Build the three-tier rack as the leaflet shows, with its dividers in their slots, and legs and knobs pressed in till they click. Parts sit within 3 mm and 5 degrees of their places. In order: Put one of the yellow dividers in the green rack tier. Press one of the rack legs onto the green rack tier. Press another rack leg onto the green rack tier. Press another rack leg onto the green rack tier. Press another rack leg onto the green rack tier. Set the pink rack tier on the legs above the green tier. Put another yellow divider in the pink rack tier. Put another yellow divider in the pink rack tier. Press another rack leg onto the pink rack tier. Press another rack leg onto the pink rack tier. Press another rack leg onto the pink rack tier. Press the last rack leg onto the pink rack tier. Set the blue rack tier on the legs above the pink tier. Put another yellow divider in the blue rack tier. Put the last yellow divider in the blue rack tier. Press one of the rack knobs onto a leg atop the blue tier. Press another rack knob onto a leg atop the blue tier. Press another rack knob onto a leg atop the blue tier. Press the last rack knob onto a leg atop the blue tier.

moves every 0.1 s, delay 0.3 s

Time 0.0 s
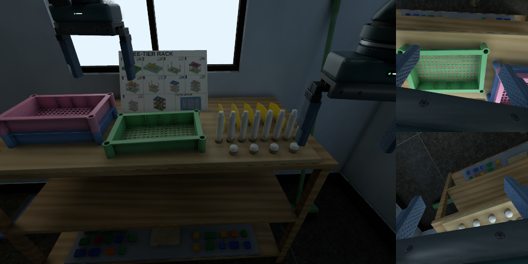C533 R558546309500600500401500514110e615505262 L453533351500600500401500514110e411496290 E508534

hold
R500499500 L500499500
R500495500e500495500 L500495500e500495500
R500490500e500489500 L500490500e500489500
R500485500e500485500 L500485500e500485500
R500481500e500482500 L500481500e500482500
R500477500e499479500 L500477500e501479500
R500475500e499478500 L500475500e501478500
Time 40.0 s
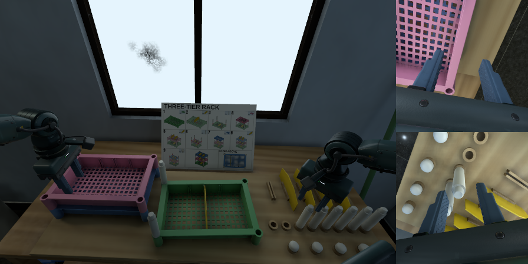C537 R587629332500600500433500574040e628546275 L411617340500600500498500400050e398534271 E478537

R499509500
R499517499
R500521499
R500522499
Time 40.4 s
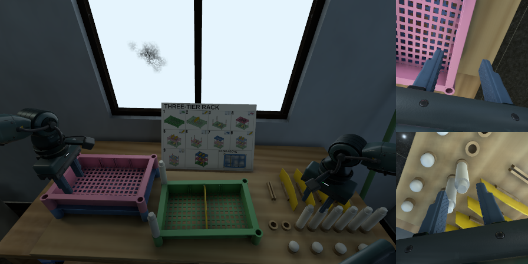C537 R589630332500600500433500574040e628546276 L411617340500600500498500400050e398534271 E478537

R500519500
R500515500
R500508500
hold
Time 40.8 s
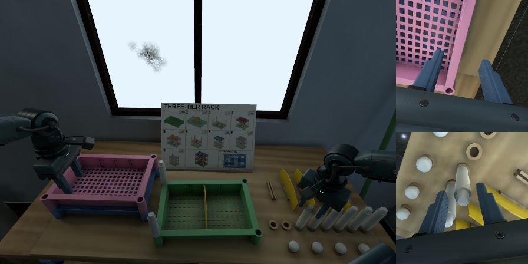C537 R589640331500600500433500574040e626546281 L411617340500600500498500400050e398534271 E478537

R500500500
R500500500500500500460
hold
hold
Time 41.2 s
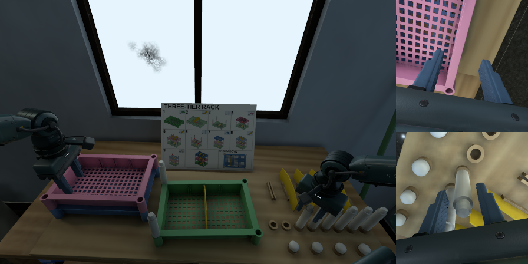C537 R589643331500600500433500574040e626546282 L411617340500600500498500400050e398534271 E478537

hold
hold
hold
hold
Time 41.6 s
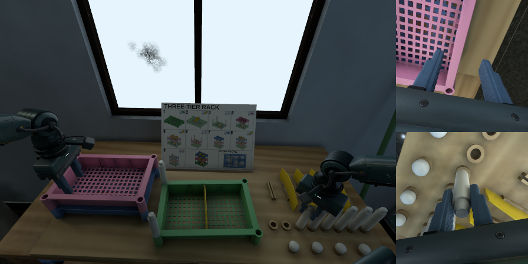C537 R589643331500600500433500574022e626546282 L411617340500600500498500400050e398534271 E478537

R500496500
R500490500
R500483500
R499478501
R496474503
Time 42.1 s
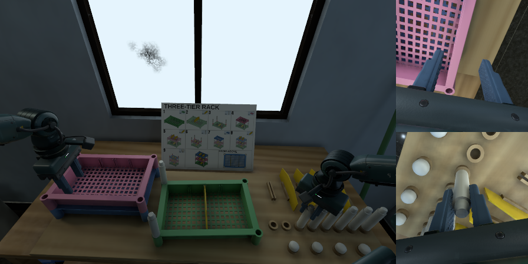C537 R589641331500600500433500574022e626546281 L411617340500600500498500400050e398534271 E478537

R492473508
R481478518
R470486528
R463492535
